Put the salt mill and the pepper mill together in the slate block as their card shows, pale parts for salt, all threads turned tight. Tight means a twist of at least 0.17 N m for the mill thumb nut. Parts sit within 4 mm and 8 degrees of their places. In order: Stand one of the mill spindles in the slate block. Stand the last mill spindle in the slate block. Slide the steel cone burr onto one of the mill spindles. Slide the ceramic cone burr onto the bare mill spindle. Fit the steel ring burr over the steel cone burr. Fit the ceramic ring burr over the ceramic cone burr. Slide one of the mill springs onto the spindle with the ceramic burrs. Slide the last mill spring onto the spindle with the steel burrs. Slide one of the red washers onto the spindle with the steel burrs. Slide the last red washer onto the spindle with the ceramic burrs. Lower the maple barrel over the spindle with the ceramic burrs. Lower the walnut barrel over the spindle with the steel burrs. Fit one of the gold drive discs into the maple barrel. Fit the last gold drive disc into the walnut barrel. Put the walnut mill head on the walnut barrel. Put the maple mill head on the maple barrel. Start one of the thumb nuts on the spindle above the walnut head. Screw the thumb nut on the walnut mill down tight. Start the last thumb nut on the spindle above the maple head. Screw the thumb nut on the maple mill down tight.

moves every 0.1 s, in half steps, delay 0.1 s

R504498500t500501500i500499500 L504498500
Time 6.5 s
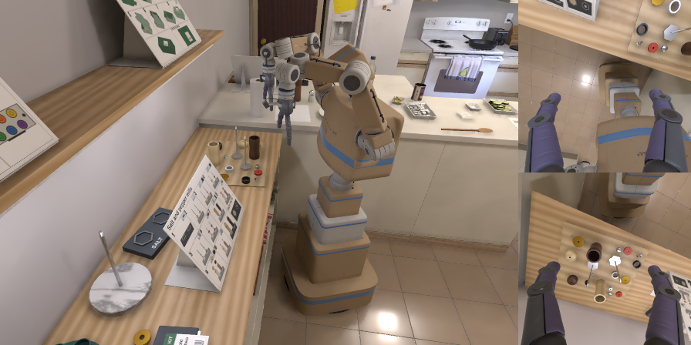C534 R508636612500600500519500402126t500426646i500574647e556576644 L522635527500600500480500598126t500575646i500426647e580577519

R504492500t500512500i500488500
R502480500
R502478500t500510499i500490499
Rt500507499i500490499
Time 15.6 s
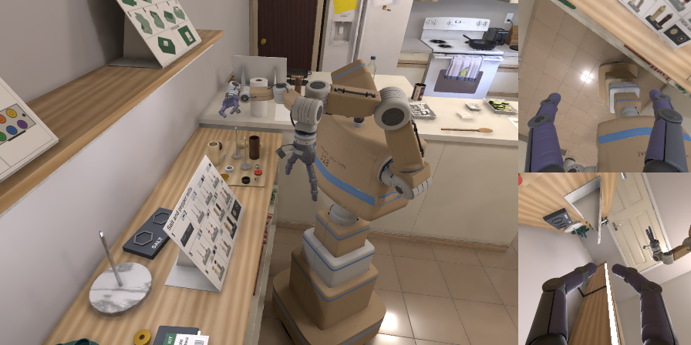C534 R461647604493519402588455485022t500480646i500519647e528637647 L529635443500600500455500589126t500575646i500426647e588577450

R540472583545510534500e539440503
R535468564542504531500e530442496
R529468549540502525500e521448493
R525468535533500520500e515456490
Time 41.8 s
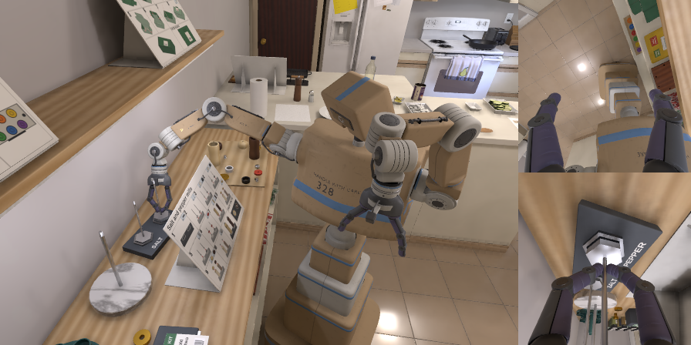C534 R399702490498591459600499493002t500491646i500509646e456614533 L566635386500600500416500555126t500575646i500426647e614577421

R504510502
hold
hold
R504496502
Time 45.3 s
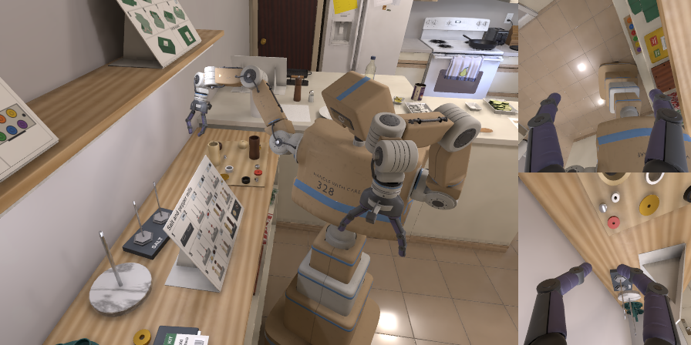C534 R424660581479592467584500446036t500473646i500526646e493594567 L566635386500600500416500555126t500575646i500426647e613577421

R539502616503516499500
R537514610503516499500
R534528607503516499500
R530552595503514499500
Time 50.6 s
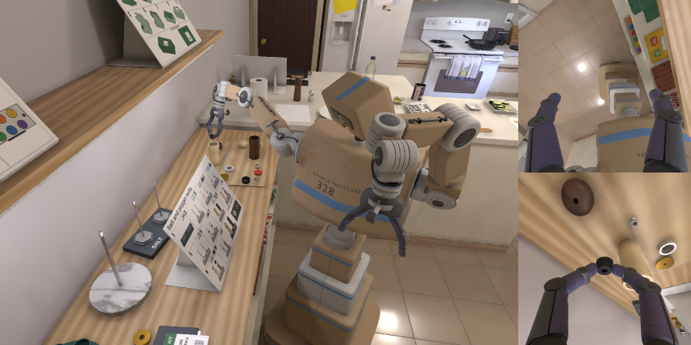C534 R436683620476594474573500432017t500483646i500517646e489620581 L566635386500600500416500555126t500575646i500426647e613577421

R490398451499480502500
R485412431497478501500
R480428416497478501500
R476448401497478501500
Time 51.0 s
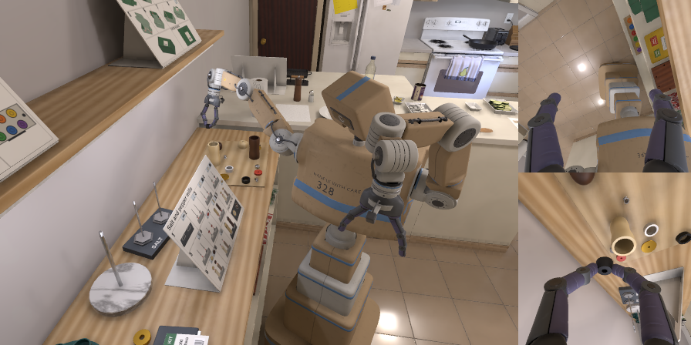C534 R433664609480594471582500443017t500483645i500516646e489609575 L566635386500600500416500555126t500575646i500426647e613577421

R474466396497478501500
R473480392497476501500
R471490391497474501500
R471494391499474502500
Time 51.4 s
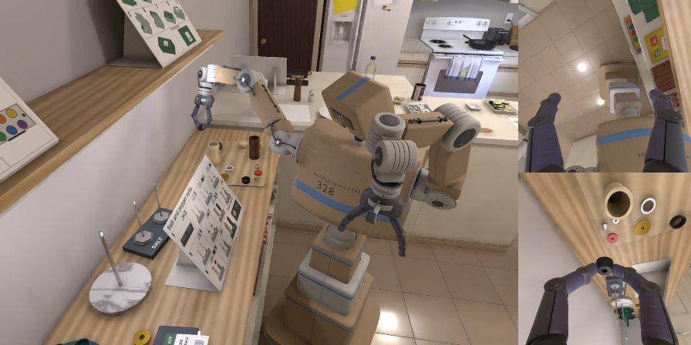C534 R427658588485594468590500457017t500483645i500516646e490597567 L566635386500600500416500555126t500575646i500426647e613577421

R472496393499476502500
R472498393497476501500
R472498393497476501500
R471496393498476499500
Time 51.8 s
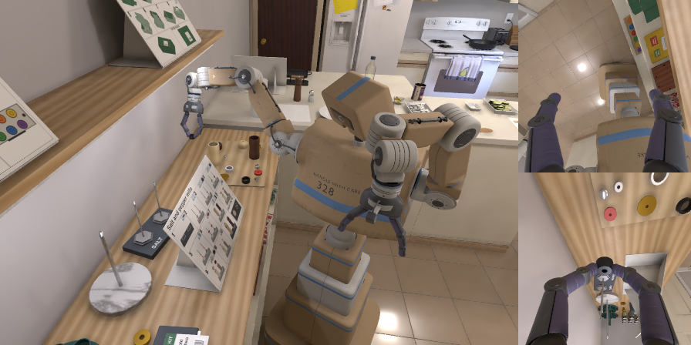C534 R421658566491594466596500474017t500483645i500516646e488591560 L566635386500600500416500555126t500575646i500426647e613577421

R471496391497476501500
R471496393497478501500
R471496391497478501500
R471496391499478502500
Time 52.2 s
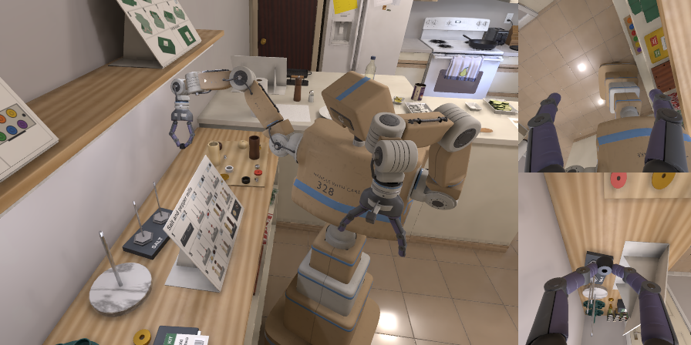C534 R414658543497594465600499490017t500483645i500516646e483590553 L566635386500600500416500555126t500575646i500426647e613577421

R472496393499478502500
R471496391497480501500
R471496391497482501500
R471496393497484501500
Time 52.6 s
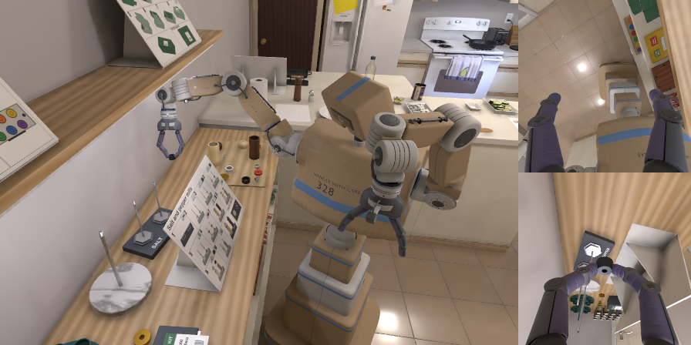C534 R408658521503594465600499505017t500483645i500516646e475591543 L566635386500600500416500555126t500575646i500426647e614577421

R471496391497484501500
R472496395497486501500
R473496402499488502500
R479500420499492502500
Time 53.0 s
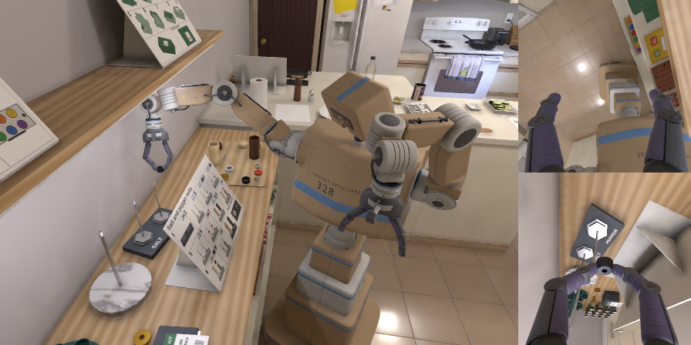C534 R402659499507594465599499516017t500483645i500516646e466596531 L566635386500600500416500555126t500575646i500426647e614577421

R488502441497496503500
R494500472
hold
hold
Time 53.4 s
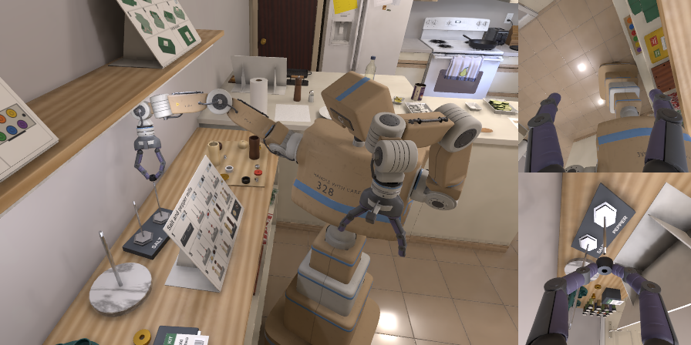C534 R399660488507593465598500519016t500483645i500516646e462601523 L566635386500600500416500555126t500575646i500426647e614577421

R504496500t500505499i500491497
R504498500t500502499i500495498
R502506505
R503516510t500503499
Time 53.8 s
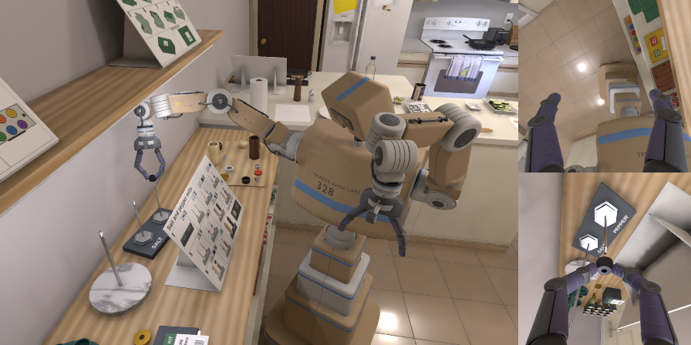C534 R399660488507593465598500519017t500482646i500516646e462601523 L566635386500600500416500555126t500575646i500426647e614577421

R503526510t500504499
R504532506
R504544502
R504556500
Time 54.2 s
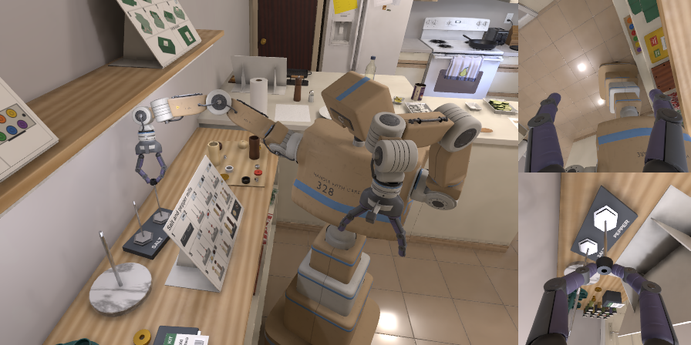C534 R398666490507593464598500519018t500482646i500516646e461602524 L566635386500600500416500555126t500575646i500426647e614577421

R504570500i500494498
R504578502t500505499i500493498
R504582502t500506498i500491497
R504582502t500507498i500490497
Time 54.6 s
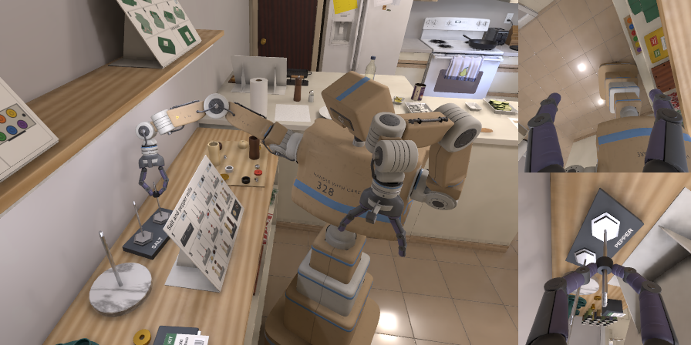C534 R398682490507593465598500519017t500482646i500517646e459606526 L566635386500600500416500555126t500575646i500426647e614577421

R506582502t500507497i500489496
R504578502t500508497i500488495
R504568500
R504552502
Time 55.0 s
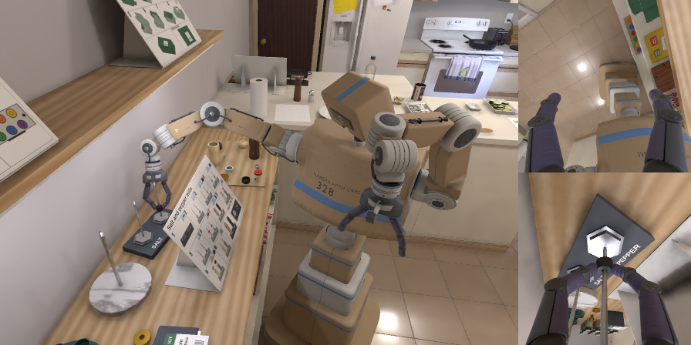C534 R398699490507593465598500519016t500483646i500516646e455614526 L566635386500600500416500555126t500575646i500426647e614577421

R504534502
R504520502
R504508502t500505498i500492497
Rt500503499i500495499
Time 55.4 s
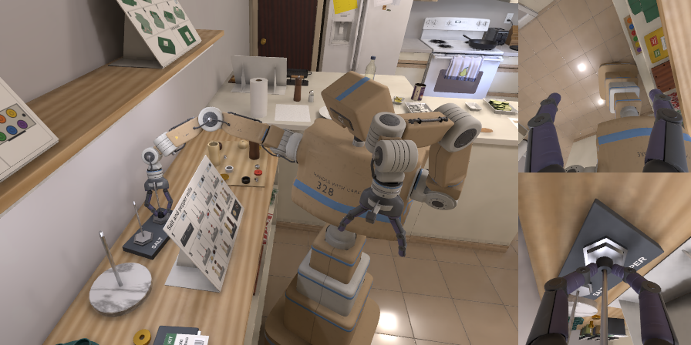C534 R398706490507593465598500519016t500483646i500516646e453619526 L566635386500600500416500555126t500575646i500426647e614577421

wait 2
R504498500t500502499i500497499
Rt500501500i500499500
Rt500498500i500502500
R505496504t500496500i500504500
R502490512t500492500i500508500
R501480524t500492500i500508500
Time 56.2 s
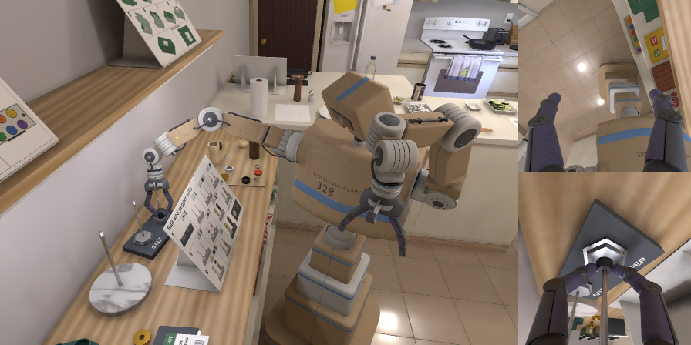C534 R398707490507593464598500519021t500480646i500519646e453619526 L566635386500600500416500555126t500575646i500426647e614577421

R500464543t500495500i500505500
R502458564500496500500
R517468585500480500500
R531484599500462500500
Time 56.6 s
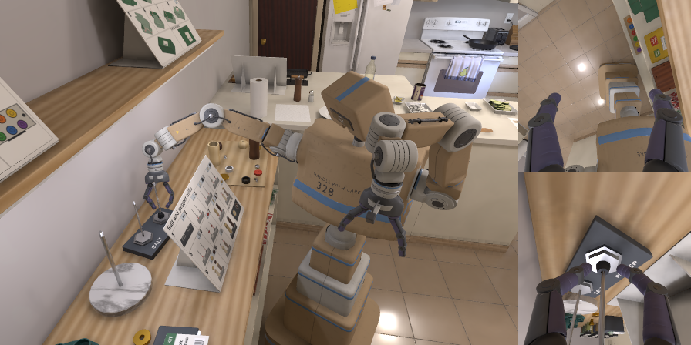C534 R398701498507593464598500520036t500473646i500525646e455617530 L566635386500600500416500555126t500575646i500426647e614577421

R539496600501448498500
R539500594503442499500
R540502588502440501500
R536500580500442500500
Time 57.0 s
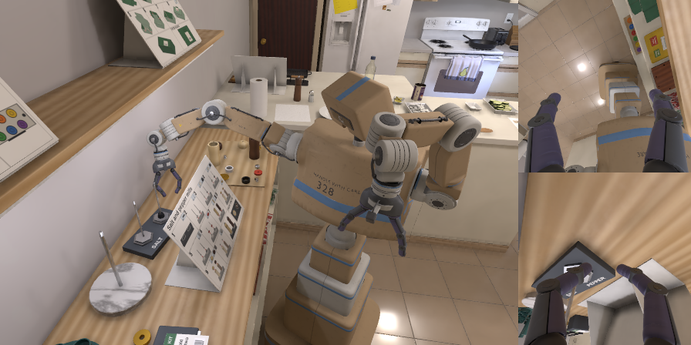C534 R404700518518593469587500550036t500473646i500525646e456617536 L566635386500600500416500555126t500575646i500426647e614577421

R534500575501442498500
R533500572503440499500
R533500572500440500500
R534500570500440500500
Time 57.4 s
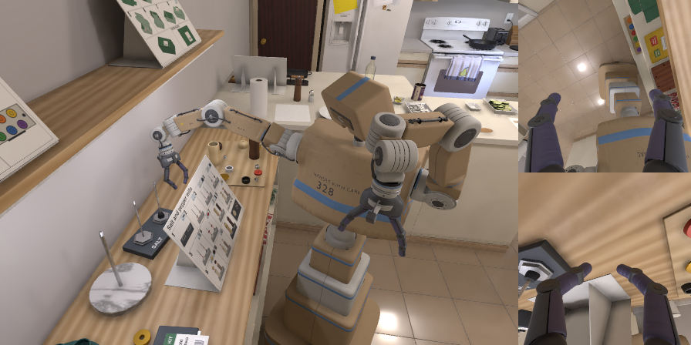C534 R410701534529593479559500581036t500473646i500525646e456619539 L566635386500600500416500555126t500575646i500426647e614577421

R534500570500442500500
R535500568502442501500
R536500571500442500500
R537500574501442498500e498508499
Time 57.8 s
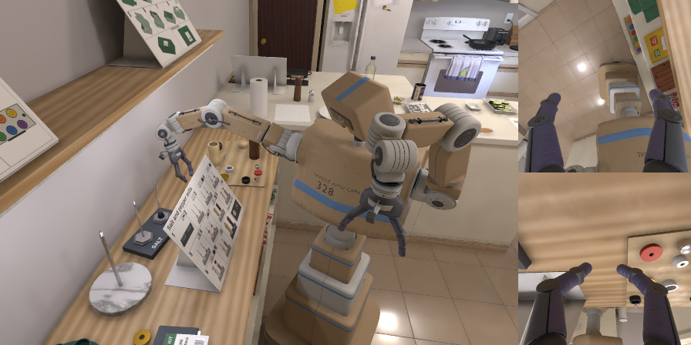C534 R417702548535593492521501598036t500473646i500525646e456619539 L566635386500600500416500555126t500575646i500426647e614577421

R538500581503442499500e497508497
R539500585502442501500e495508491
R543500591500446500500e495506491
R544502592500452500500
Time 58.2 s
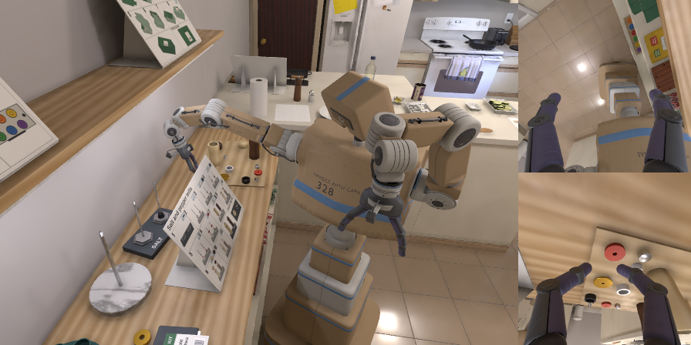C534 R423702565535593507480500598036t500473646i500525646e455619538 L566635386500600500416500555126t500575646i500426647e614577421

R539500579500468500500
R529500560500482500500
R517498533
hold
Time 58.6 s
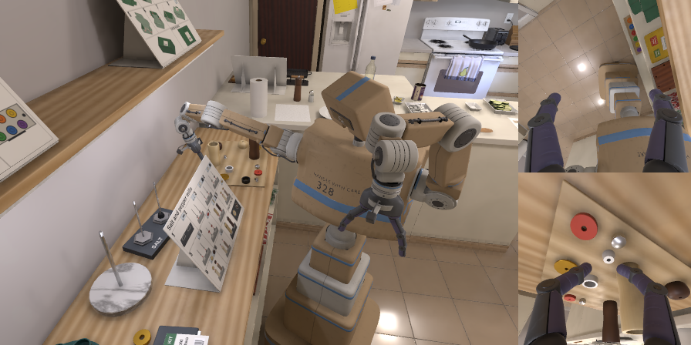C534 R431703581532594515456501590036t500473646i500525646e455621538 L566635386500600500416500555126t500575646i500426647e614577421

hold
hold
R509512504
R515528506
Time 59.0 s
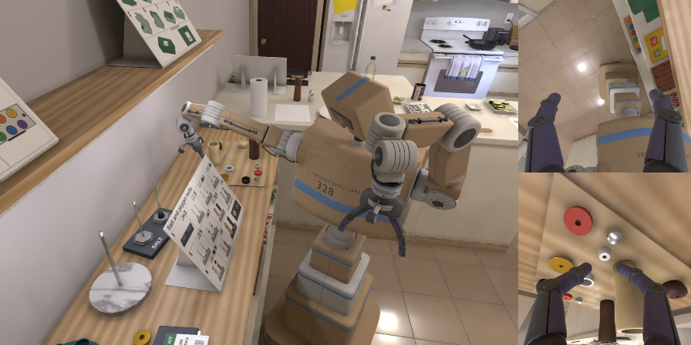C534 R431703583532593516456500590036t500473646i500525646e455621539 L566635386500600500416500555126t500575646i500426647e614577421

R517542507
R513542505
R509534504
R508522501
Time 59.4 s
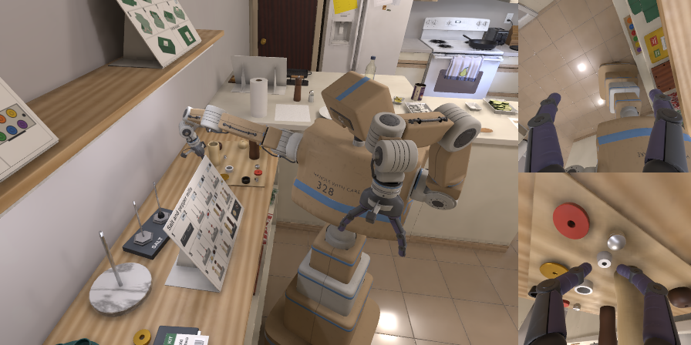C534 R433710584532593515456500590036t500473646i500525646e454626538 L566635386500600500416500555126t500575646i500426647e614577421

R506510500
hold
hold
hold
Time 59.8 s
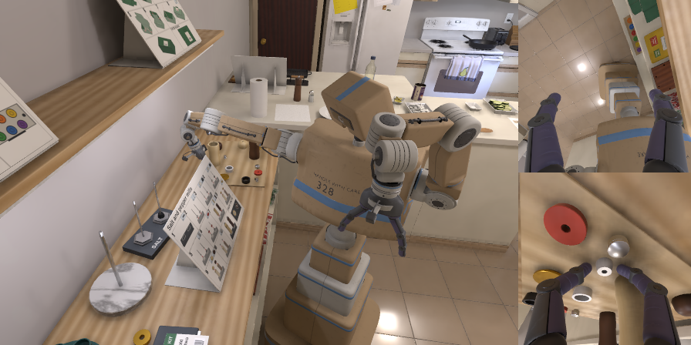C534 R434714584532593516456500590036t500473646i500525646e453628538 L566635386500600500416500555126t500575646i500426647e614577421

Rt500505500i500496500
R502496501
Rt500505500i500496500
Rt500505500i500496500
Rt500505500i500496500
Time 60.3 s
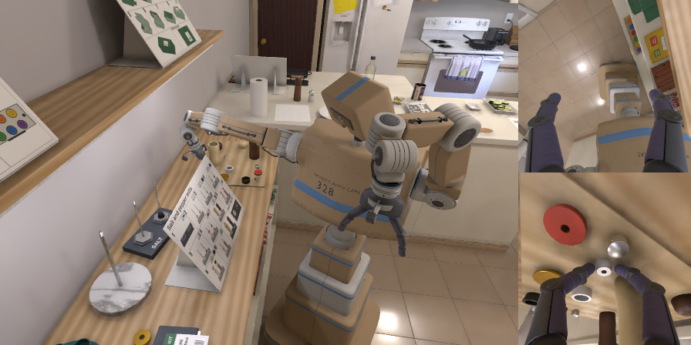C534 R434714584532593516456500590027t500478646i500522646e453628538 L566635386500600500416500555126t500575646i500426647e614577421

Rt500505500i500496500
Rt500501500i500499500
Rt500503498i500495498
Rt500505498i500492497
hold
